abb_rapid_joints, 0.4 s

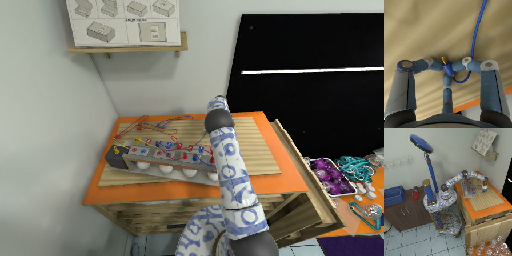R joints -11 63 -27 63 30 60 -41, 664 -21 870, 1 3 -100, 92 39 2, 18, tips 0 -18 131, 15 8 131, -14 7 131. Torso joints 571. Base. Head -3 46. Camera 21 147 1597, 70 -3 -72, -5 -100 0
MoveAbsJ [-10.7,63.3,-27.3,62.5,30.4,60.3,-41.1], vmax, fine, tool0;
g_MoveTo 18.0;
Set_thumb [0.0,-18.1,131.0];
Set_index [15.0,8.3,131.0];
Set_middle [-14.1,7.1,130.5];
Set_torso [571.2];
Set_base [0.0,0.0,0.0];
Set_head [-2.8,45.7];

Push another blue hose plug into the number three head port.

MoveAbsJ [-10.7,62.4,-27.4,62.6,30.1,60.9,-41.0], vmax, fine, tool0;
g_MoveTo 0.9;
Set_thumb [0.0,-12.9,128.8];
Set_index [7.8,4.3,128.1];
Set_middle [-7.4,3.7,127.5];
Set_head [-2.9,45.7];
